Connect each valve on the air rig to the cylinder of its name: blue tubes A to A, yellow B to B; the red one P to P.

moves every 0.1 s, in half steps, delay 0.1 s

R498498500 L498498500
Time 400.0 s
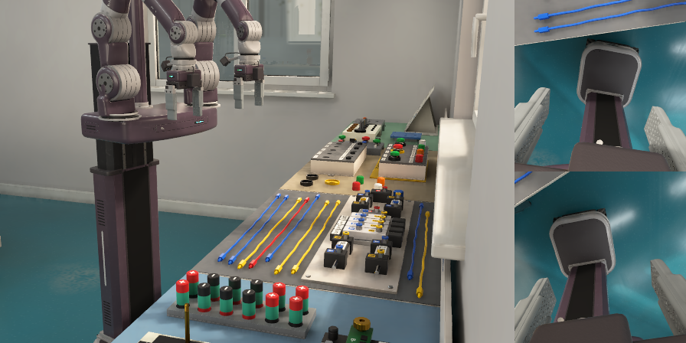C514 R448557644500600499441499419094e401456672 L492555696499600499441499420094e458458741

R498492500 L498494500
R500480502e500482500 L500480500e500482500
R500464502e502464500 L500462502e500464500
R500456500e502454500 L499454502e500454500
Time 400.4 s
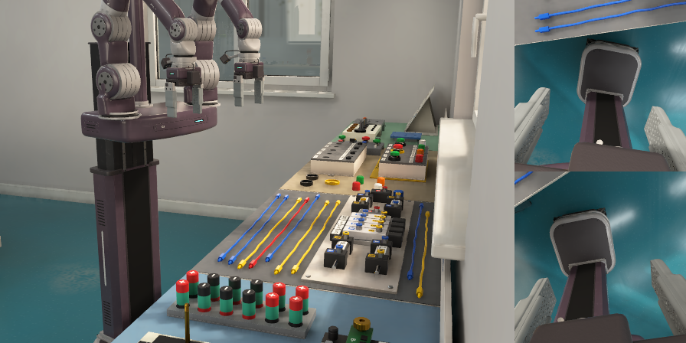C514 R448554644500600499441499419094e400455673 L492552696499600499441499420094e458456741

R498460500e502458500 L499460502e501458498
R498470500e502468500 L498472500e501468498
hold
hold
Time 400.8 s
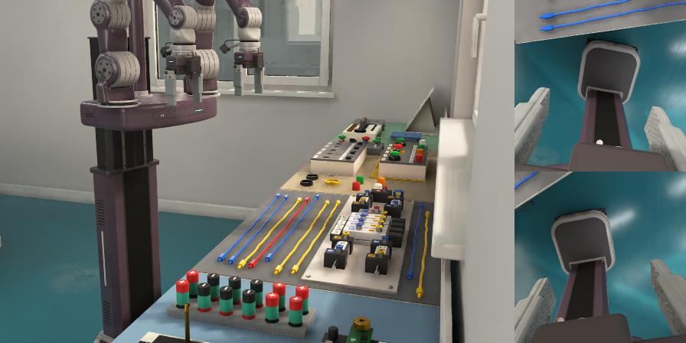C514 R447547644500600499441499419094e401447672 L492545696499600499441499420094e458448741

hold
R500498502
hold
B502499502
B511497512
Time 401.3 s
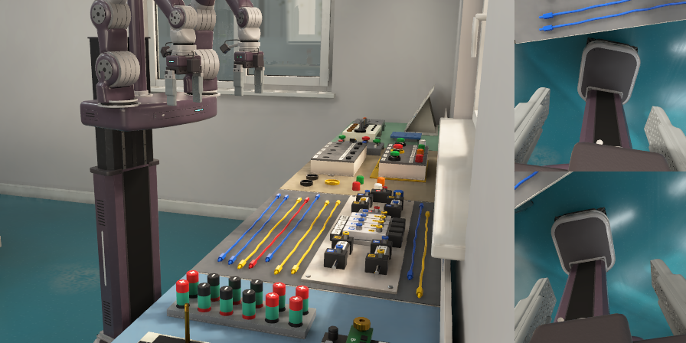C514 R448547644500600499441499419094e401446672 L492545696499600499441499420094e458448741

B525494527
B540491542
B551489554
B557488560
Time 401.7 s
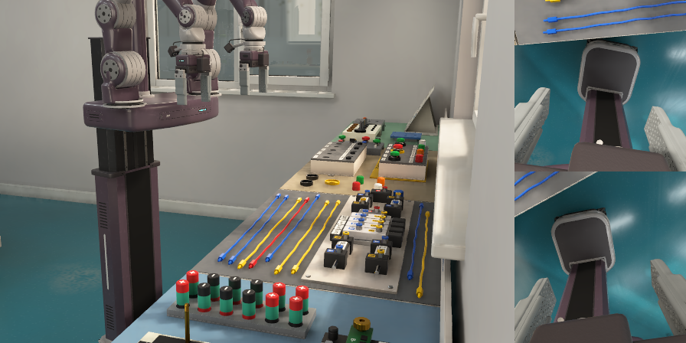C514 R458546641500600499447499415094e411446664 L498544696500600499446499416094e463448737

B557488561
B554488557
B546489550
B534492537
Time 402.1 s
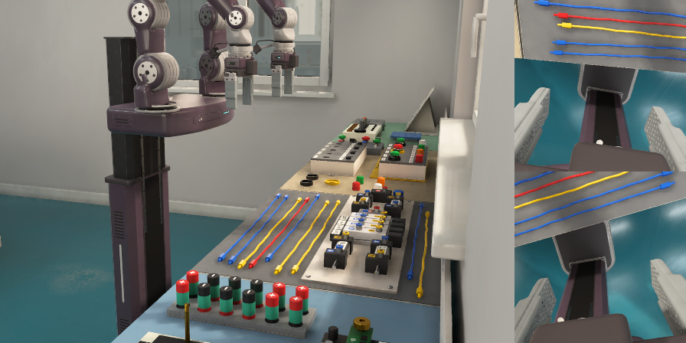C514 R491547631500600500462499407094e438446648 L521545692499600500462499408094e477448729

B520496521
B509498507
B509496500
B519492499
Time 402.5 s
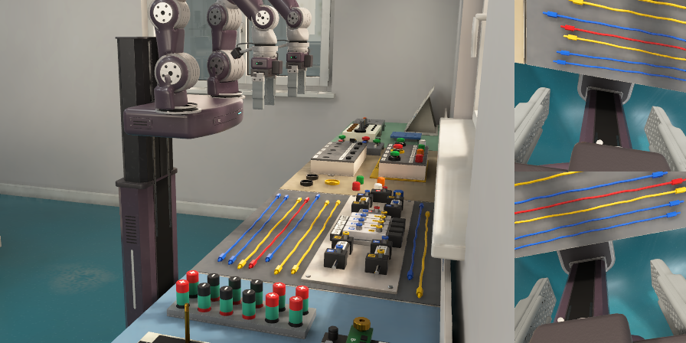C514 R504547630500600499469499405094e449446643 L530545693499600499469499405094e482447726

B532487500
B543483500
B552480500
B558478500
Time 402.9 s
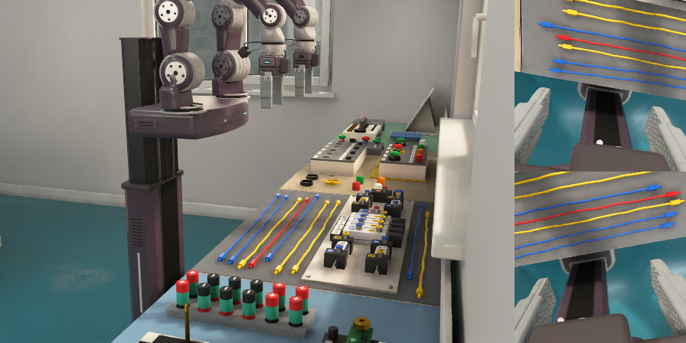C514 R512547623500600499469499405094e461446634 L538545686500600499469499405094e493448717

B561476501
B560476501
B559476501
B556478500
